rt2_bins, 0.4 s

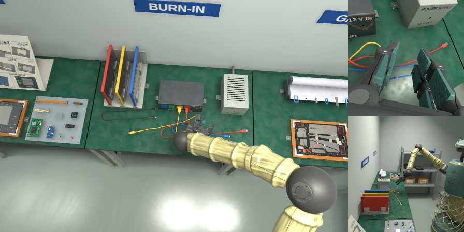R 760 -453 116, 25 -62 -75, -86 -49 11, 34. Base. Camera 468 -171 1306, 31 -13 -94, -39 -92 0

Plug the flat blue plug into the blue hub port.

0 117 119 127 103 133 78 178 128 128 128
